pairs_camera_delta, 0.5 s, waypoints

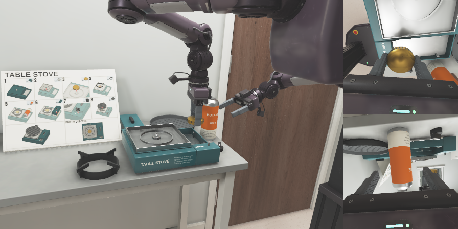R 237 -19 1179, -89 42 -18, 33 32 -89, 96. L 83 17 980, -4 94 33, -15 -33 93, 56. Base. Camera 476, 4 -94 -33

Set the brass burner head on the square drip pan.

R: position x=+0 y=+0 z=+0 | L: position x=-112 y=+11 z=+7 rotation rx=+0.6 ry=-17.9 rz=-6.2 grip=-10 | base forward=+0 left=+0 turn_left=+0.0
